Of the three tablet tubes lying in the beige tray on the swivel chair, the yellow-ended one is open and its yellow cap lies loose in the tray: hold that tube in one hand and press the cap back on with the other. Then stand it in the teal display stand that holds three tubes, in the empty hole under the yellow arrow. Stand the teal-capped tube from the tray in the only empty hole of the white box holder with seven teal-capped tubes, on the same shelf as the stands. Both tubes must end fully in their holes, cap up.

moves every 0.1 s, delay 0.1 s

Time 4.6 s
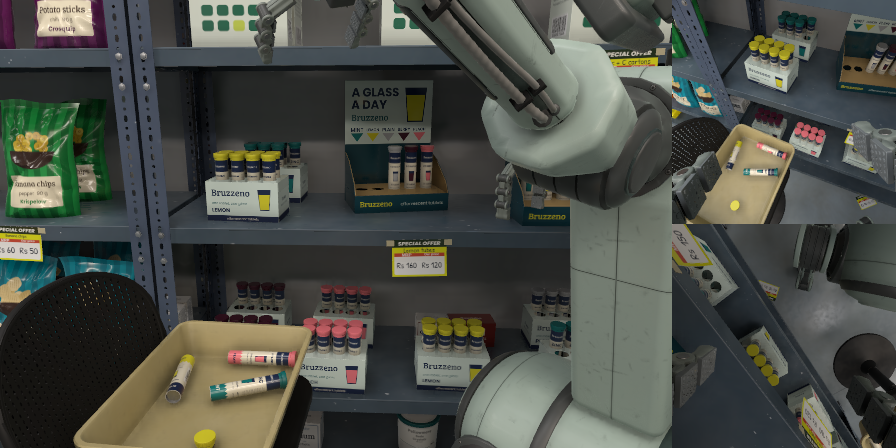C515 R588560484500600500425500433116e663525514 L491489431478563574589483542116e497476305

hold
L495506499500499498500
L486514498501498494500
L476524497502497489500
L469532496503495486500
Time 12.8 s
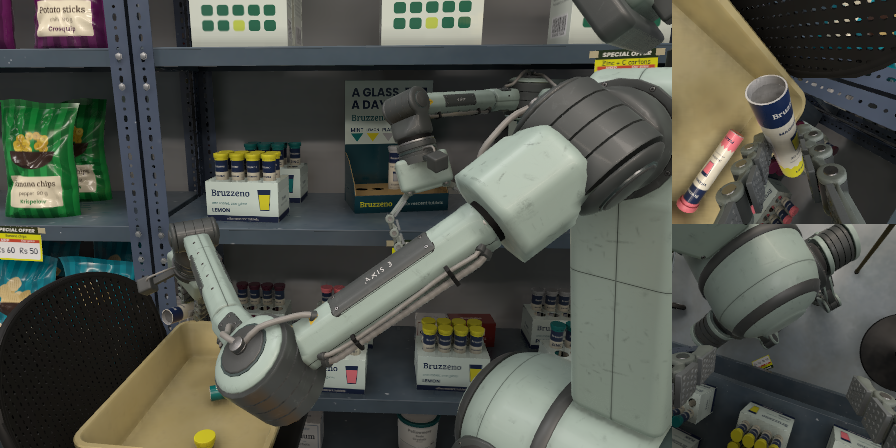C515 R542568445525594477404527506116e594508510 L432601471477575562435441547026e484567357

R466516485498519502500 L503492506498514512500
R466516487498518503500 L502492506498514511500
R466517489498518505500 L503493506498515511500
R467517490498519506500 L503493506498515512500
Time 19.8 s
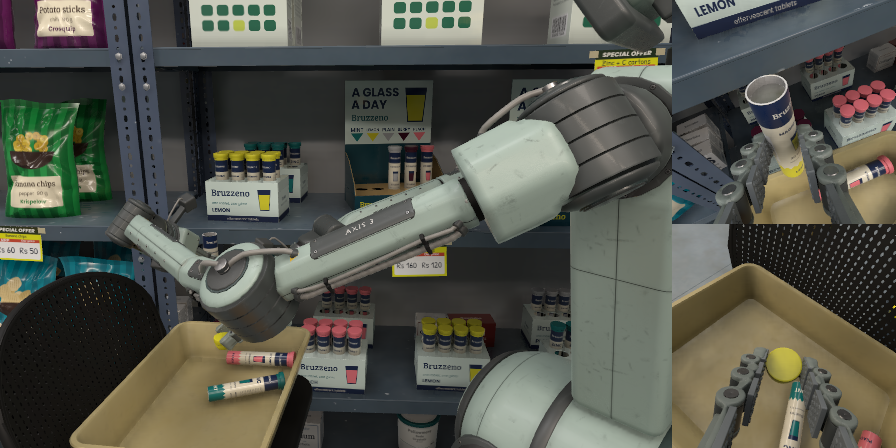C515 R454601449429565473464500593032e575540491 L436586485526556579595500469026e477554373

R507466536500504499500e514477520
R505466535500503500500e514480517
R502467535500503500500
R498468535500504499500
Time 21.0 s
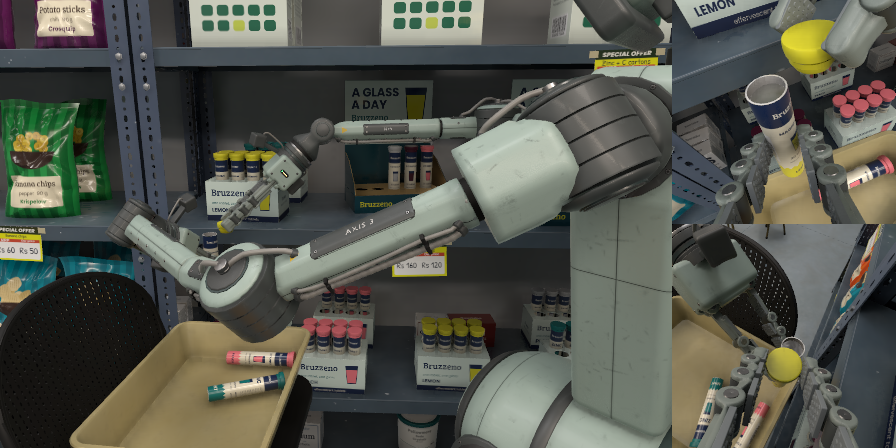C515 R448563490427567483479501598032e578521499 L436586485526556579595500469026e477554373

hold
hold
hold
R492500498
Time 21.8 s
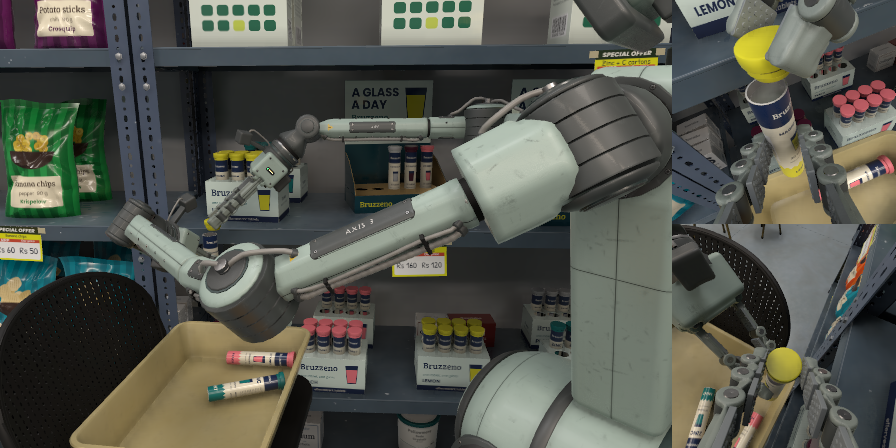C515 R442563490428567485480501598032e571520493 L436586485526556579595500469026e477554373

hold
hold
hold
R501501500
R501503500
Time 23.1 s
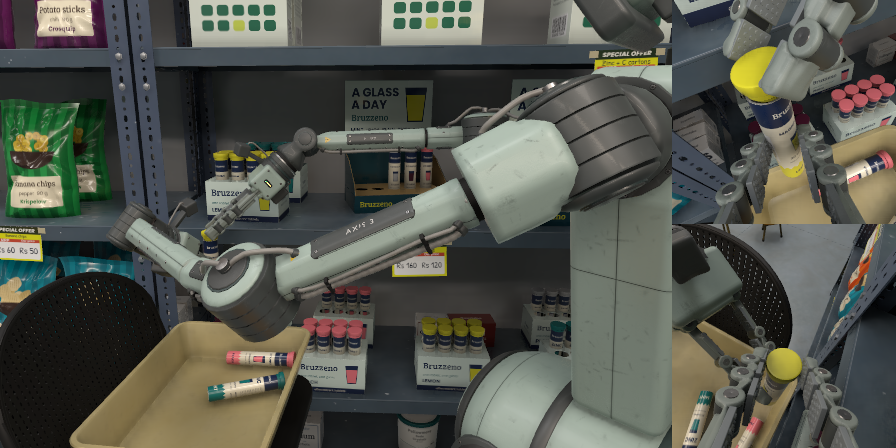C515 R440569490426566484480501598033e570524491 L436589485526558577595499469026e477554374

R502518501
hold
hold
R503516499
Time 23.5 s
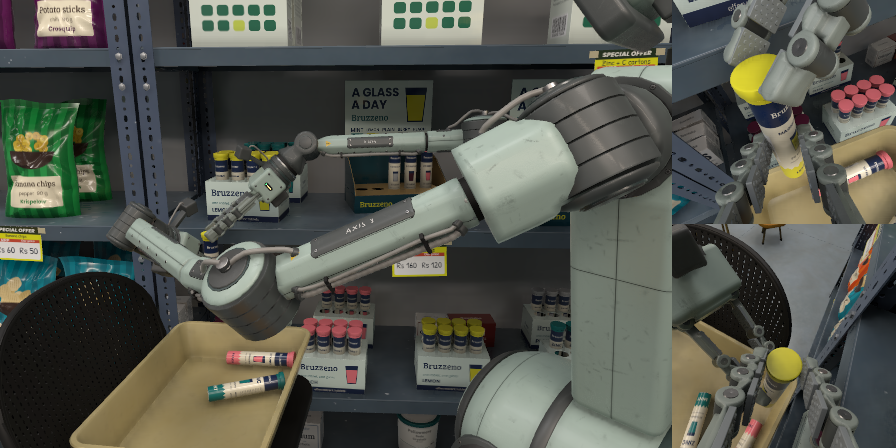C515 R440569490425564483480502598033e570526491 L436589485526558577595499469026e477554374

R503516499501500496500
hold
R502515499
R502508499
R502500499502500496500
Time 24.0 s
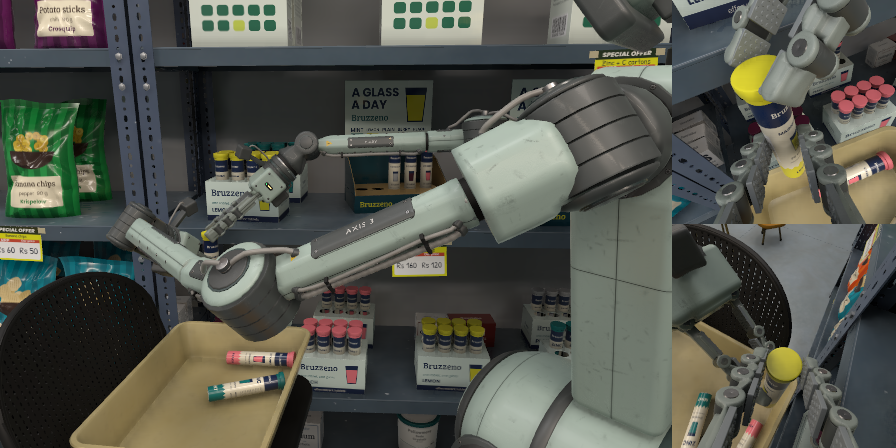C515 R440569490425564483480502598032e571526491 L436588485526557578595499469026e477554374

R502495498503500497500
R501494497
R501497498
hold
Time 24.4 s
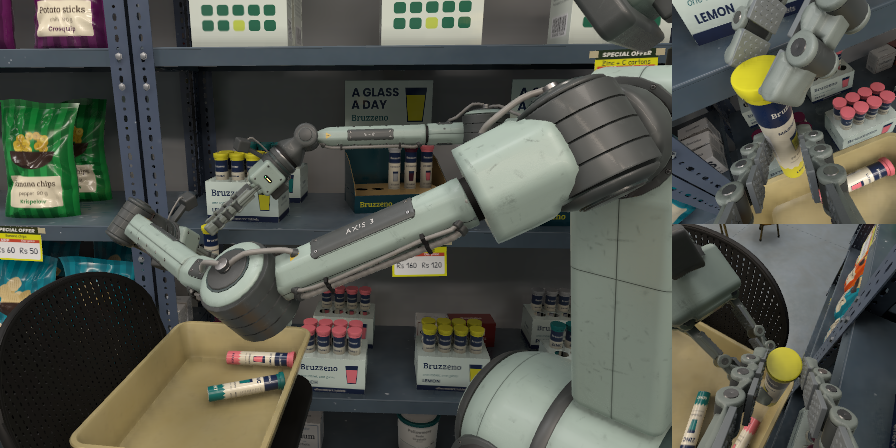C515 R440565490426566485480500598032e570523491 L436585486526555579595501468026e477554374

hold
R501501498500499499522
hold
hold
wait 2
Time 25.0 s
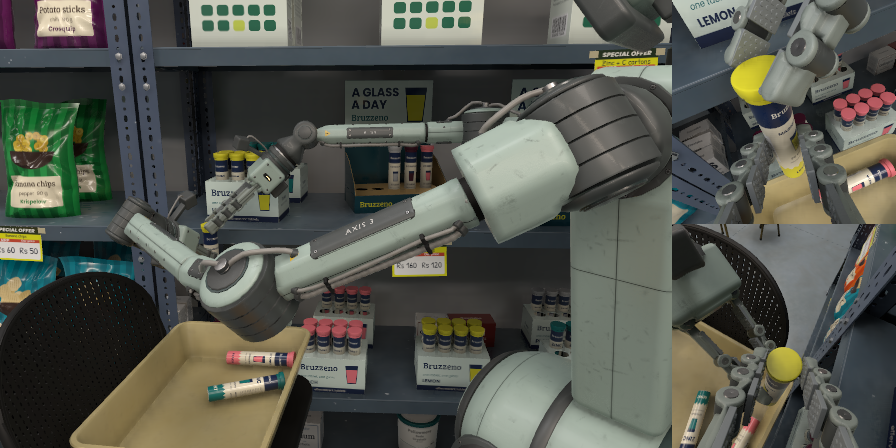C515 R440565490426566485480499598032e570522491 L436585486526555580595501468026e477554374

hold
hold
hold
R502498501
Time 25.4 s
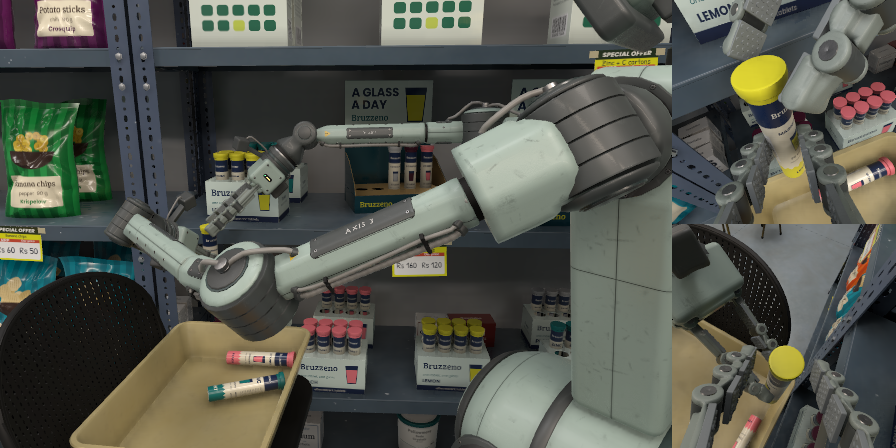C515 R441565489427567485479500598055e570522491 L436585486526555579595501468026e477554374

R509492502
R517485503
R528481501500500499500
R535484495499501497500
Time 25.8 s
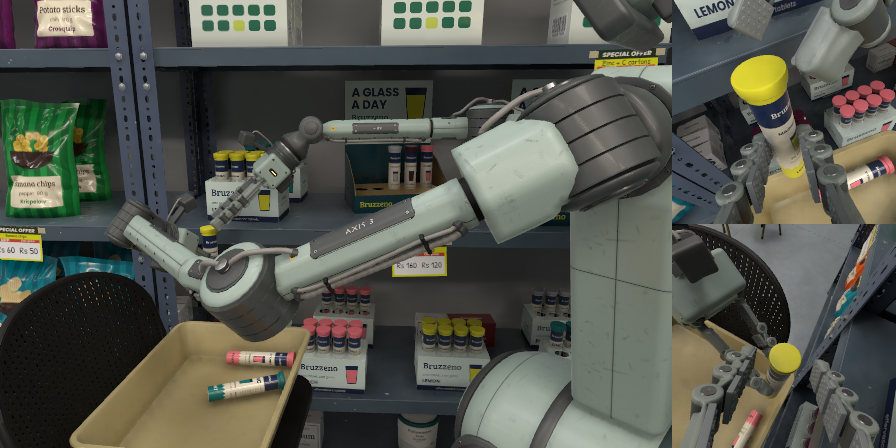C515 R444562490427567485480500598055e574520496 L436586485526556579595500468026e477554374

R532501481498501494500
R525521469498501492500
R521531463498502491500
R521531463498502491500 L501498500
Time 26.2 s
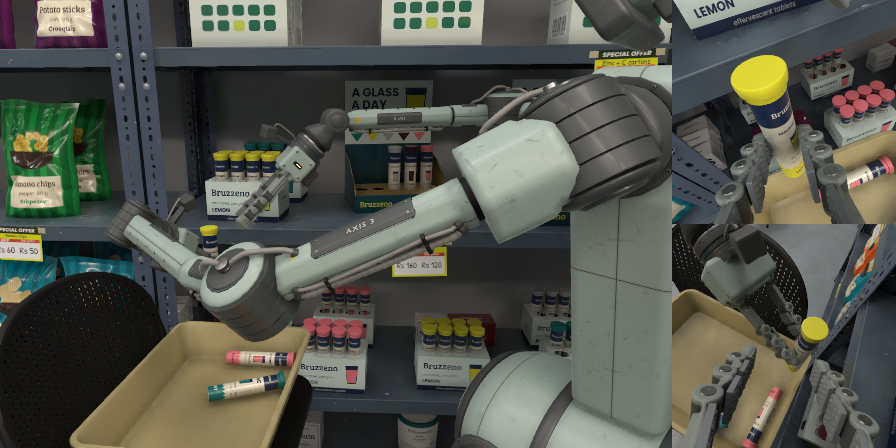C515 R458562482432572485482503598055e584515504 L436586485526556579595500468026e477554374

R521530463499502491500 L508489500501503502500
R521531463499502491500e494497496 L515480500502507503500
R522530463498502492500 L525470498502510504500
R522530464498501492500 L534464496501513505500
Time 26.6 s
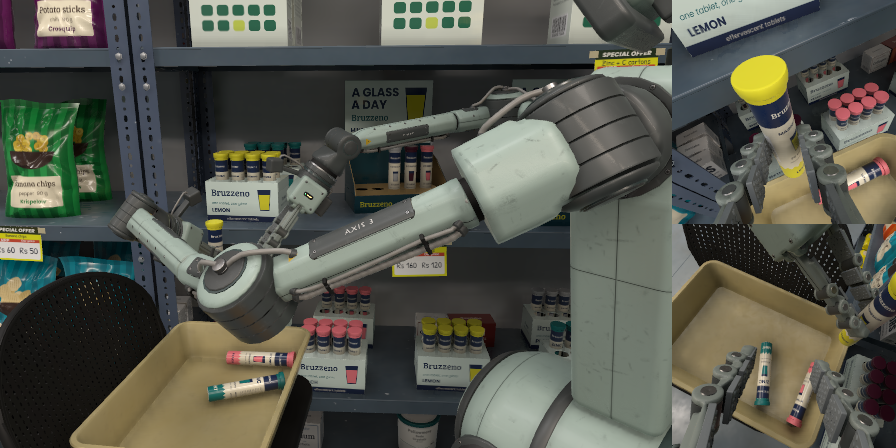C515 R467576466441580486486507599055e582514503 L440582485528555578593503464026e477553372

R523530465499501493500 L538462496500514505500
R524530465499501494500 L540463499499514503500
R525529466500500496500 L540465505498513499500
R526529467501499497500 L540466513498512495500
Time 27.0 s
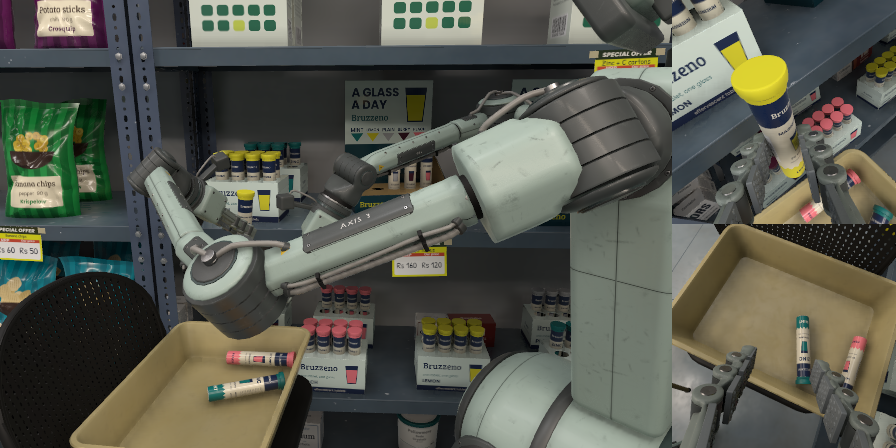C515 R477589450449585486489510599055e580517501 L456566484539558572584510447026e474550369

R527529467501499498500 L539470521498508493500
R528528468501498500500e497513496 L539475527498502494500
R530528469502497502500 L540482530499496496500
R531527470503497503500 L541487531500492498500
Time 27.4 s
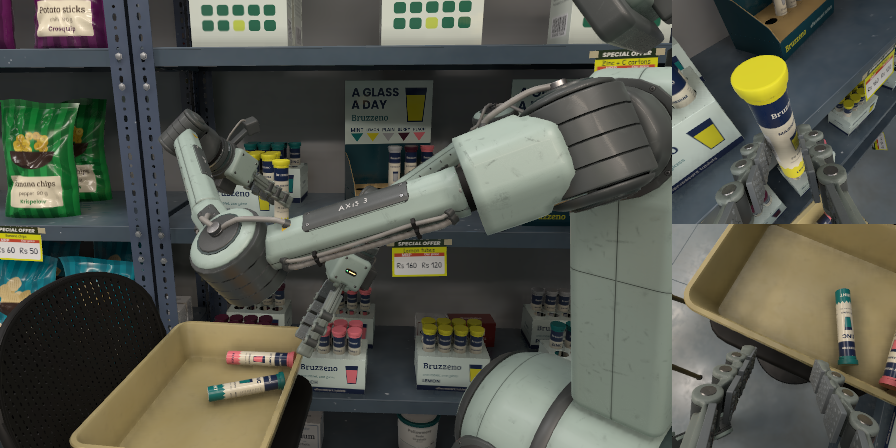C515 R489602436451586487488508599055e578523499 L473552493551556565578501437026e474545379

R530526473503497504500 L542490531500490499500
R528523477503496505500 L543490531501490499500e507506515
R523517482503496505500 L542491531501490500500
R516512488502497504500e504514499 L542491531501489500500
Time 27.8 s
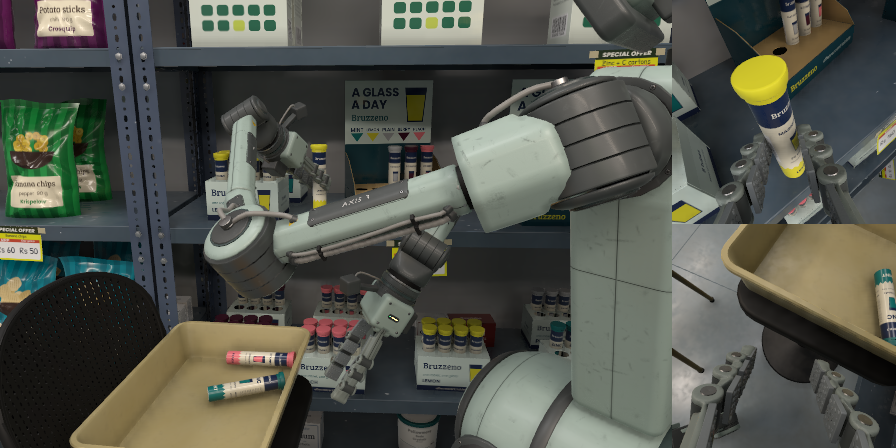C515 R502613424446583488483502598055e580534498 L492547506543556571586499448026e477547385

R508506494 L542490531501489500500
L542491532500490500500
R500500500 L539491534500491499500
L535492536501491499500
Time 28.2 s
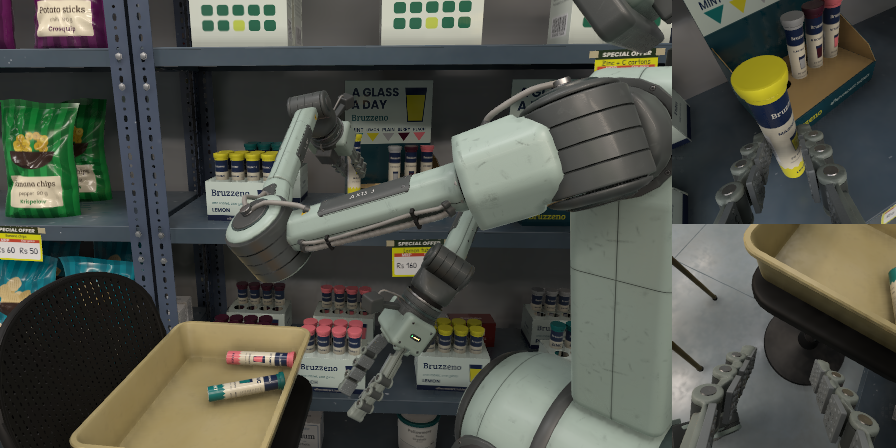C515 R507617420443582489480500598055e581538497 L510544520531556577593500463026e481545397

L527494540501494499500
L518496544
L508498545500501499500
L500499543501502499500
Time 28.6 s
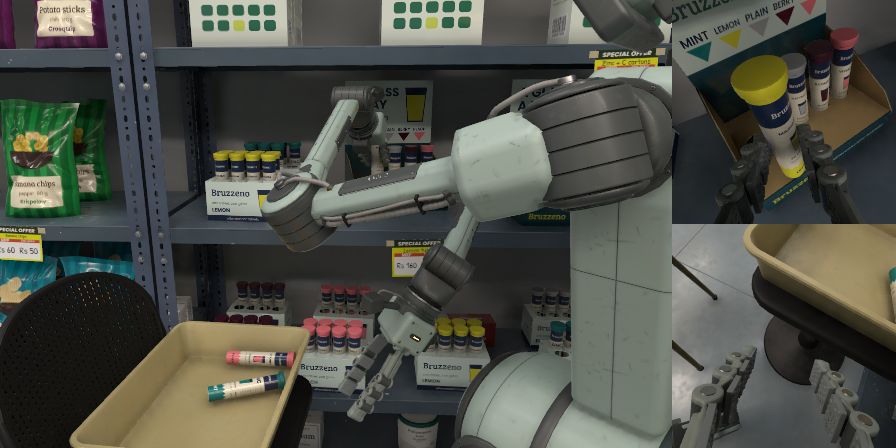C515 R507617421443582488480500598055e581538497 L523541538525555579596498471026e490541413

L496501534501503499500
L495501524501502499500
L496500512
hold
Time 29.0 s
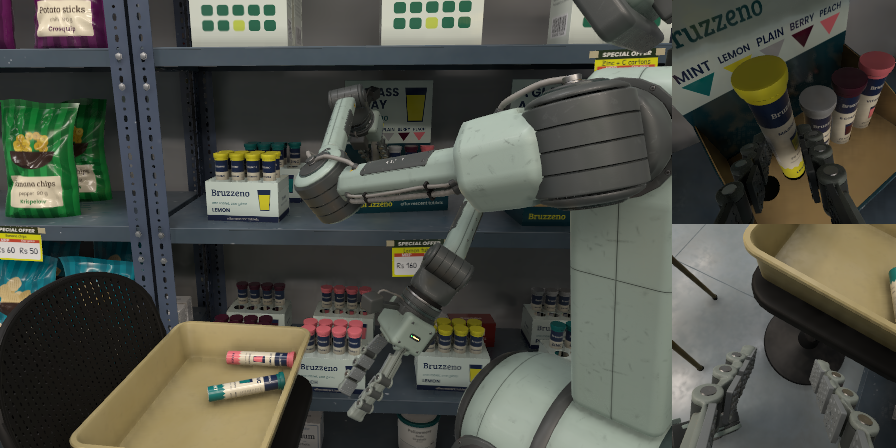C515 R507617421444582488480500598055e581538497 L523541553530555578594497467026e499535425

hold
hold
hold
L499500500
hold
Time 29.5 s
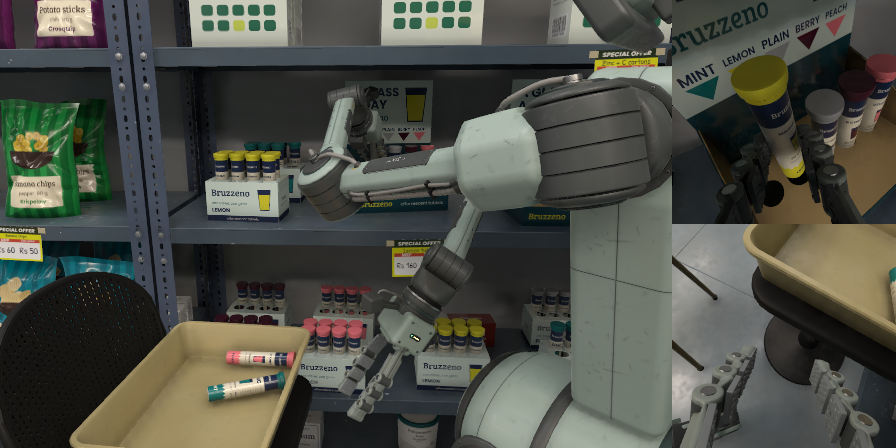C515 R507617421443582488480500598055e581538497 L523541554529554579594497467026e499535425

L498500501500501500500
hold
L500499500
hold
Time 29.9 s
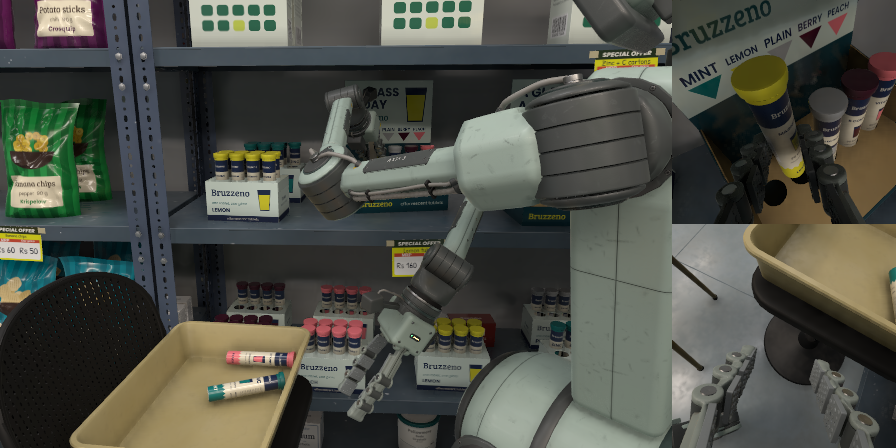C515 R507617421444582488480500598055e581538497 L522541555530554578594497466026e500534426

hold
L503505498501499500500
L505510497
L504512497501499501500
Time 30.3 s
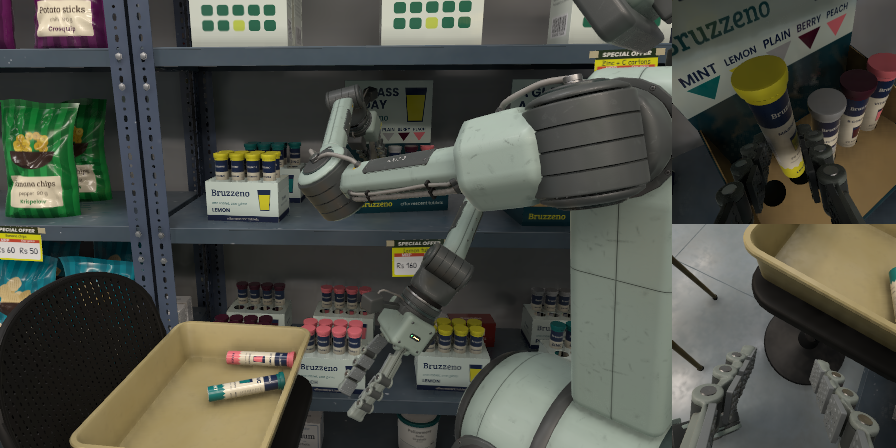C515 R507617421443582488480500598055e581538497 L523542554530554579594497467026e499535425

L502510498
L501510499
L501511500
L500513500
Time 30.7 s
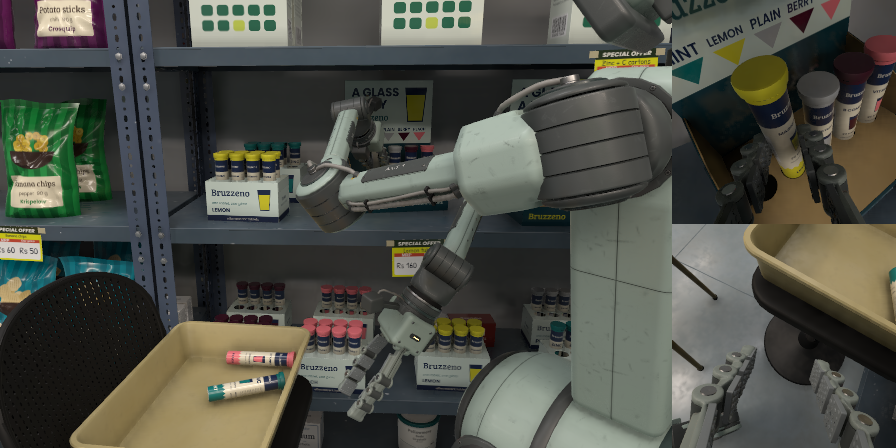C515 R507617421443582488480500598055e581538497 L524547553528553580595498468026e499539424

L500515500
L500515500
L500513500
L500508500
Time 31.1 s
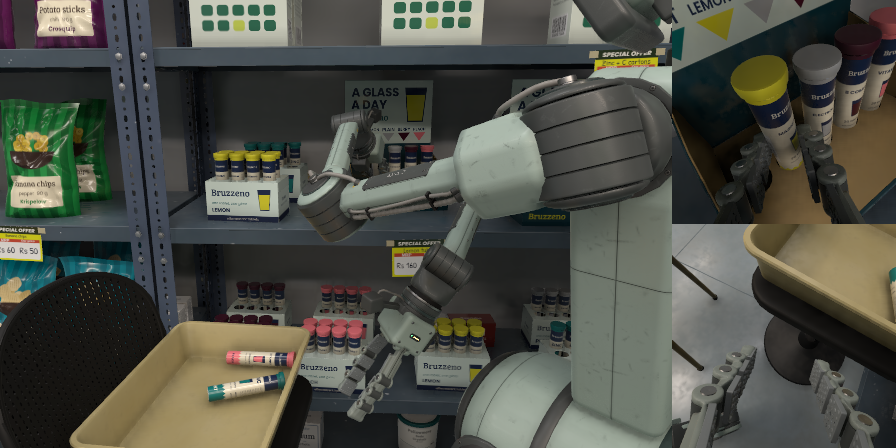C515 R507617421444582488480500598055e581538497 L524553553528554580595498468026e499542423

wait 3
L500501500500500500510
L500501500500500500506
hold
hold
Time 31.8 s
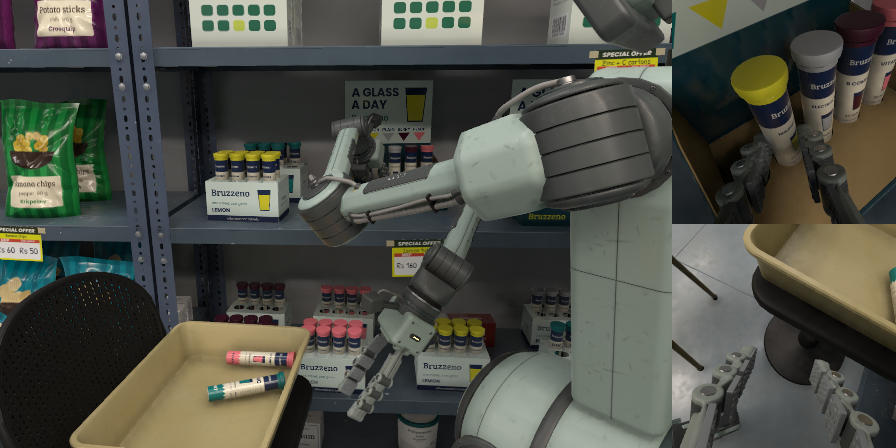C515 R507617421443582488480500598055e581538497 L524555553528553580595498468026e500543422

hold
hold
hold
hold
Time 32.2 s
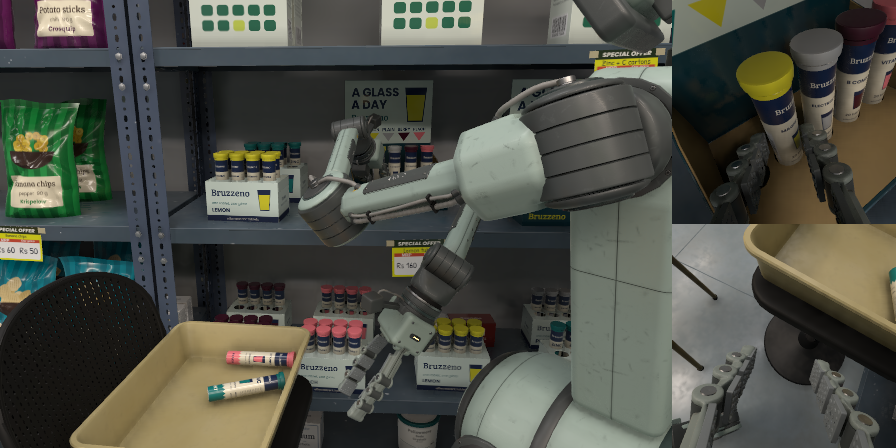C515 R507617421444582488480500598055e581538497 L524555553528553580595498468032e500543422

hold
hold
L501499500
hold
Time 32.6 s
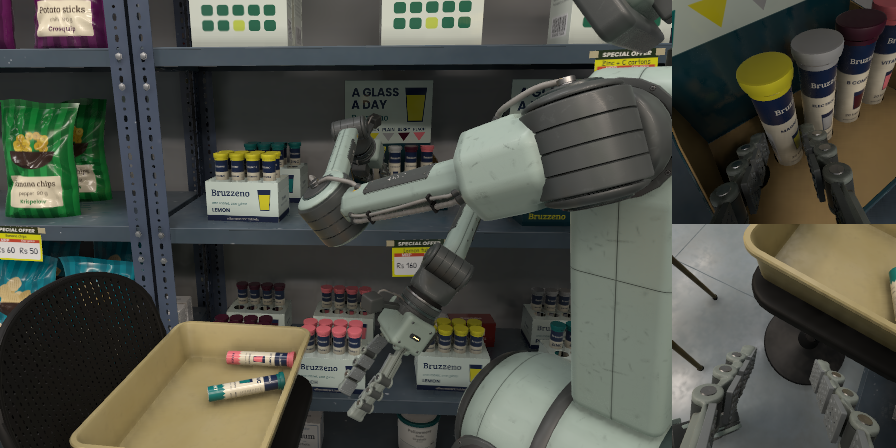C515 R507617421443582488480500598055e581538497 L524555553528553580595498468032e500543422

L501500500
hold
hold
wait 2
L496496488
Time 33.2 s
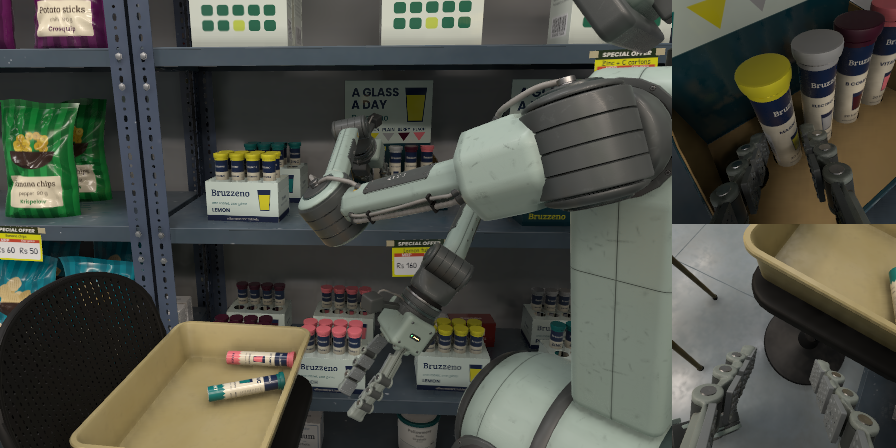C515 R507617421443582488480500598055e581538497 L524555553528553580595498468032e500543422

L494491476e485508482
L496485466500498501500
L501480460499496502500
L500483453497495504500
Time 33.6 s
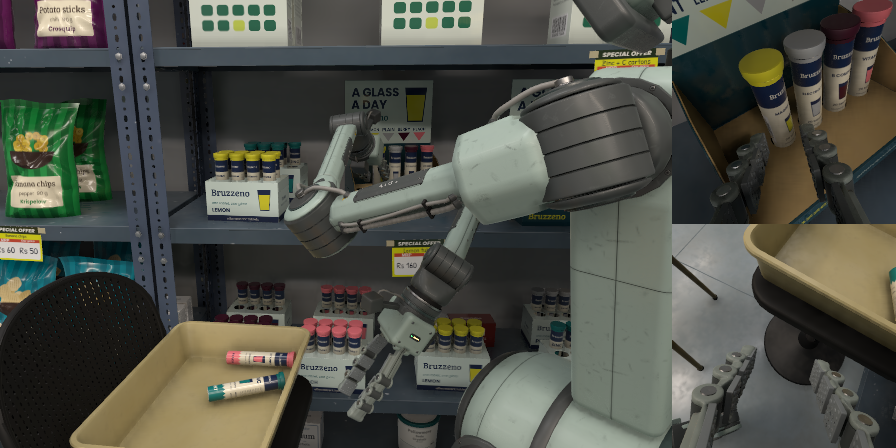C515 R507617421444582488480500598055e581538497 L523551544527553580595499469032e494546415

L495490451496497507500
L485502453494500511500
L475511455493503513500
L470516457492505513500
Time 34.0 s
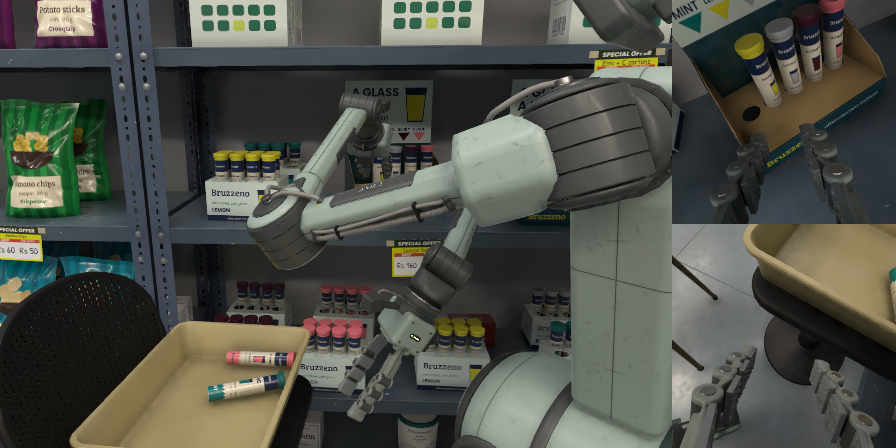C515 R507617421443582488480500598055e581538497 L520547524517560578596508473032e483545402

L469519458491506513500
L469519458491506513500
L468519458492506513500
L468522459491507512500
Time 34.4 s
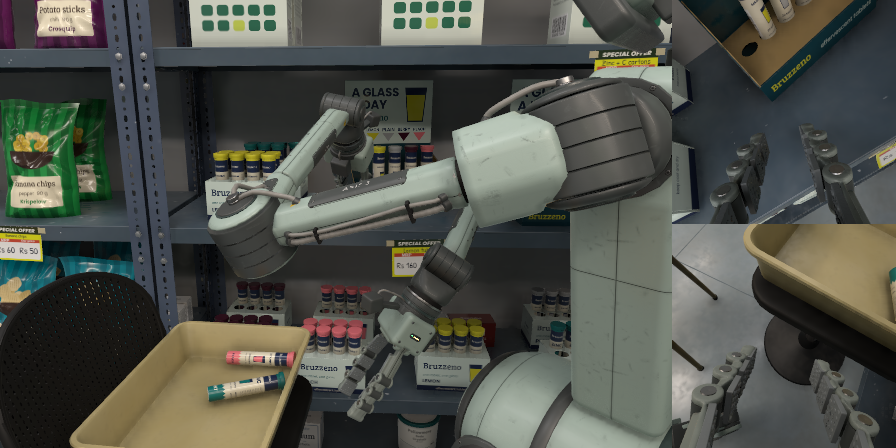C515 R507617421443582488480500598055e581538497 L507554505509571570590523464032e475542387

L470525461490509512500
L471529463489510512500
L472531465488511510510
L474533468487511509500
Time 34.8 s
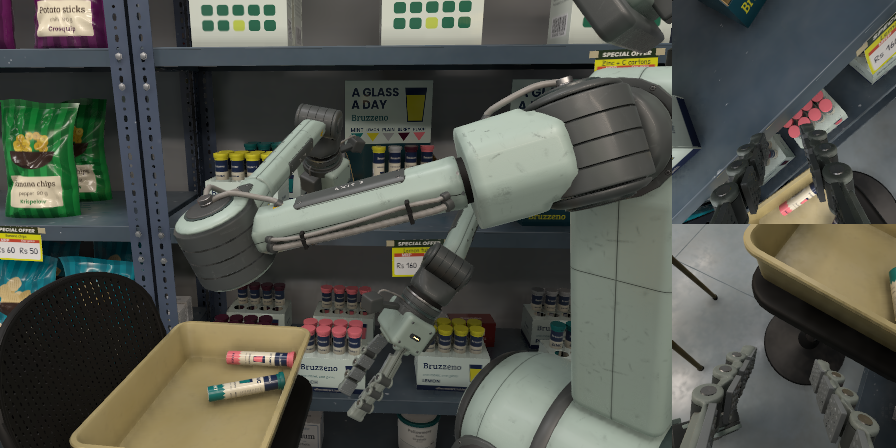C515 R507617421443582488480500598055e581538497 L494565488504581559580533450032e471540373

L477535472488512508500
L480536476487513506500
L482536478487513505500
L484537481487513504500
